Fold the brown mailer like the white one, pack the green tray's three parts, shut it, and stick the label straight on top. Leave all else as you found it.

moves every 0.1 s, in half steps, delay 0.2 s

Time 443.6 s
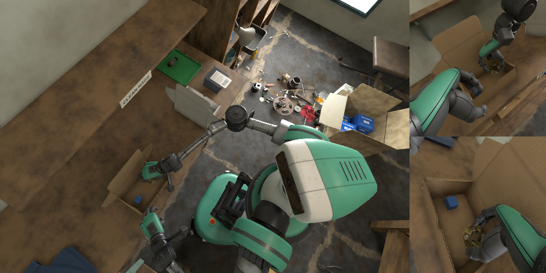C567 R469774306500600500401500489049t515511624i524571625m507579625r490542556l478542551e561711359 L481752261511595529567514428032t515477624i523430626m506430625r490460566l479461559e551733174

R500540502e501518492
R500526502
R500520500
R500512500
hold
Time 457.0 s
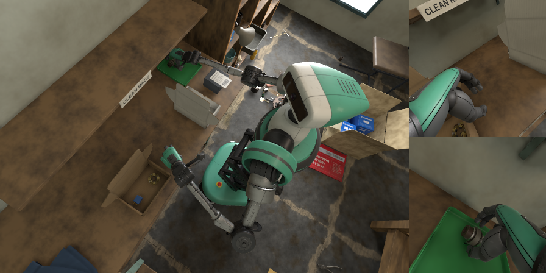C567 R485784490476595519425469559052t515514624i523583625m506580625r490540565l479539559e592733434 L496752329511595529568514428032t515477624i523430626m506430625r490460566l479461559e566732241

R500498500
hold
Rt500503500i500497500m500498500
Rt500505500i500495500m500495500
Rt500505500i500495500
Rt500504500i500495500m500495500
Rt500504500i500495500m500495500
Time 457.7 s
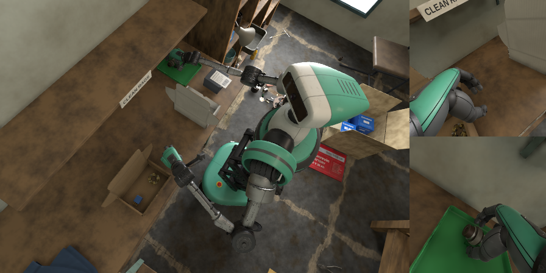C567 R485784490476595519425469559049t515514625i523579625m506579625r490540566l479539560e592732434 L496752329511595529568514428032t515477624i523430626m506430625r490460566l479461559e566732241

Rt500504500i500496500m500495500
Rt500504500i500496500m500495500
Rt500505500i500496500m500495500
Rt500500499i500496500m500501500
Rt500506499i500498500m500497499
Rt501520495i499493498m500491497r500500498l500500498
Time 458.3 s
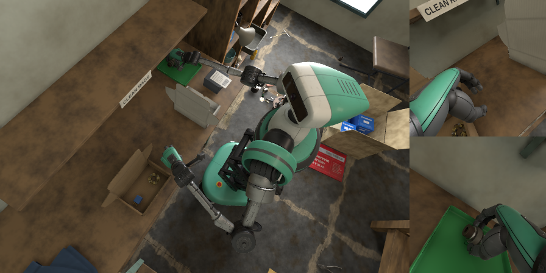C567 R485784490476595519425469559038t515519625i523572625m506572626r490540566l479539560e592732434 L496752329511595529568514428032t515477624i523430626m506430625r490460566l479461559e566732241

Rt503532491i499487497m499485495r500500497l501500497
Rt503534489i498484496m499483494r500500497
Ri498483496r500500497l501501497
Rt503533489i498483495m500482494r500500497
Rr500500497l500500498
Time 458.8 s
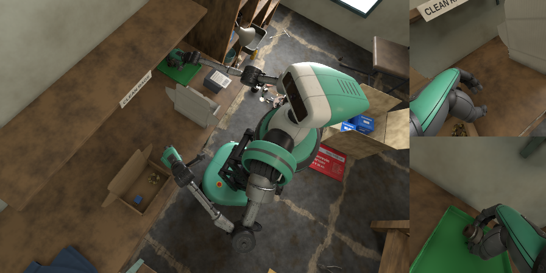C567 R485784490476595519425469559034t515522624i524571625m506572625r490540563l479539557e592732434 L496752329511595529568514428032t515477624i523430626m506430625r490460566l479461559e566732241

Ri498487496m500481493r500500497l500500498
R500498500
R500488500r500501497l500501498
R500472500
R504448498
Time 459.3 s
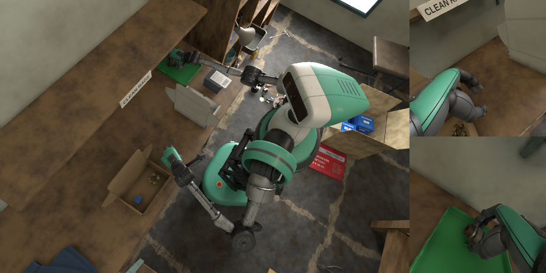C567 R485784490476595519425469559032t516523624i524567625m506572625r490540559l479540554e592732434 L496752329511595529568514428032t515477624i523430626m506430625r490460566l479461559e566732241

R509430493r500501499l500501498
R522420470502496504500
R534422447507492508500e564540519
R546438426507488509500t501532489r499501499
R553452414507486511500
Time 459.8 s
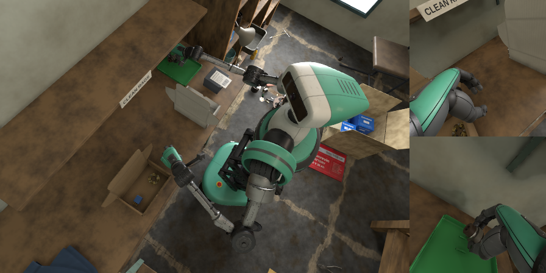C567 R486770488474595519425468558031t516523624i524567625m506571625r490542557l478542551e598736437 L496752329511595529568514428032t515477624i523430626m506430625r490460566l479461559e566732241

R555458409507486511500
R555456411507486509500
R551452414505486508500
R548444416502486506500
R544434420502486504500
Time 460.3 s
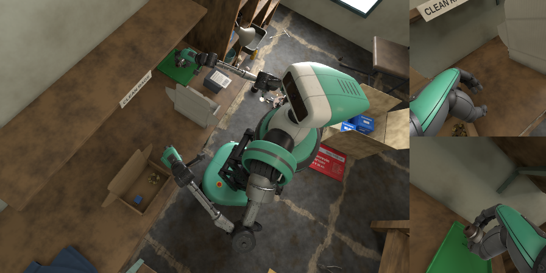C567 R501755464462590522422456545031t516523624i524567625m506571625r490542556l478542551e620749438 L496752329511595529568514428032t515477624i523430626m506430625r490460566l479461559e566732241

R540428425502488502500
R534422427500486502500e503492512
R529420430500486502500e493488513
R523414432502484502500
R515408435500484502500
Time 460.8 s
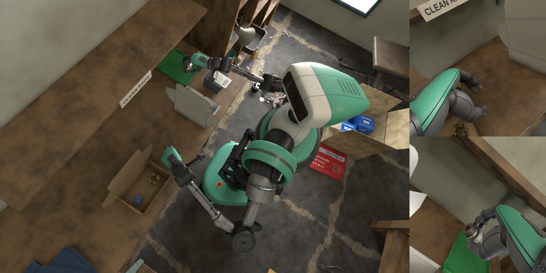C567 R511737444456588519419452535031t516523624i524567625m506571625r490542556l478542551e624749439 L496752329511595529568514428032t515477624i523430626m506430625r490460566l479461559e566732241

R502404444500482502500
R490402455500482502500
R479402464500484502500
R474410472500486502500t500532489r500501500
R483442483500490502500
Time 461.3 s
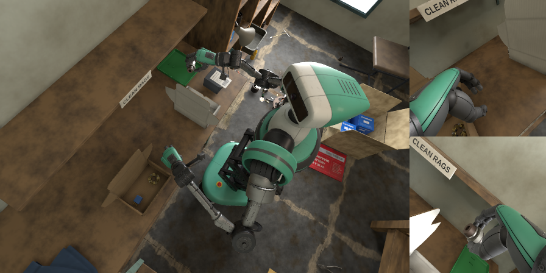C567 R512716430452587514416450523031t516523624i524567625m506571625r490542556l478542551e614743441 L496752329511595529568514428032t515477624i523430626m506430625r490460566l479461559e566732241

hold
R500496500
R502498502500500500500
hold
hold
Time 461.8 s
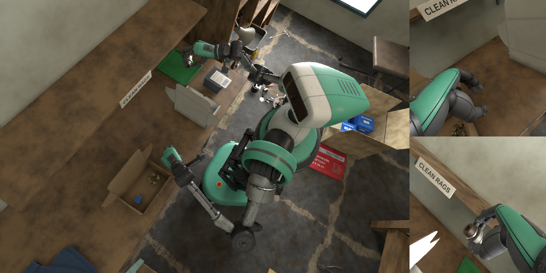C567 R508703426451587510415450518031t515523624i524567625m506571625r490543556l478542551e604737441 L496752329511595529568514428032t515477624i523430626m506430625r490460566l479461559e566732241

B500502500
B499507500
B497512500
B496517500
B495522500
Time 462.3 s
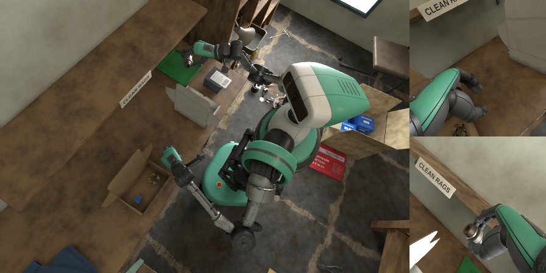C567 R508703425451587510415450518031t515523624i524567625m506571625r490543556l478542551e603737439 L496752328511595529568514428032t515477624i523430626m506430625r490460566l479461559e565732239

B495527499
B494530499
B493534500
B492538500
B491542500
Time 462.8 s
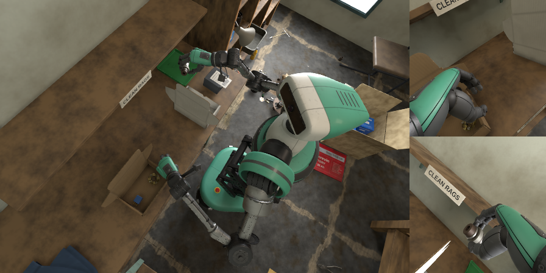C567 R504703414451587510415450518031t515523624i524567625m506571625r490543556l478542551e600737429 L492752316511595529568514428032t515477624i523430626m506430625r490460566l479461559e561732228

B491545499
B490548499
B490550499
B489551500
B489553500
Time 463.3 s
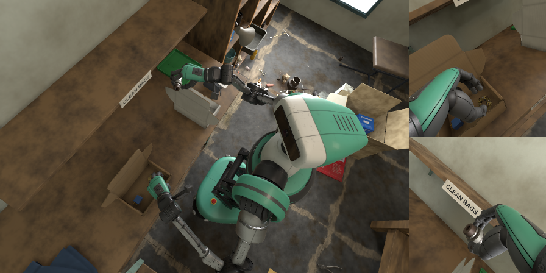C567 R496703392451587510415450518031t515523624i524567625m506571625r490543556l478542551e592737407 L484752295511595529568514428032t515477624i523430626m506430625r490460566l479461559e553732207

B489554500
B489554499
B488554499
B488554499
B489553500
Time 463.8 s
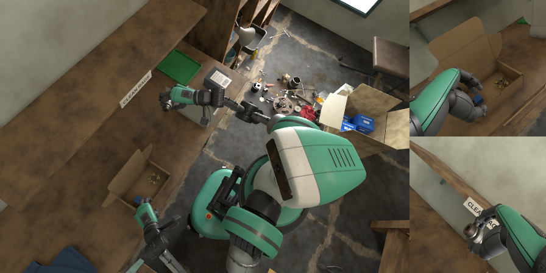C567 R486703365451587510415450518031t515523624i524567625m506571625r490543556l478542551e582737380 L474752267511595529568514428032t515477624i523430626m506430625r490460566l479461559e543732180

B490551500
B490549500
B490547499
Rt500532489i498489497m500481492 B491545499
B491541500
